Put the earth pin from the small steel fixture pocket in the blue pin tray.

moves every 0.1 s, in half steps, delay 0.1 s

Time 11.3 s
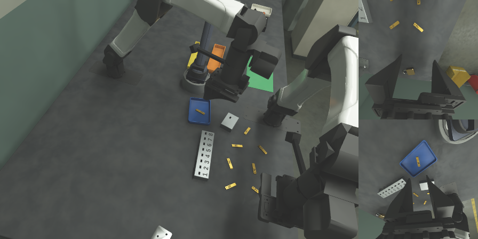C551 R541633381498600494551506586038 L572633301499600501595502469075

done
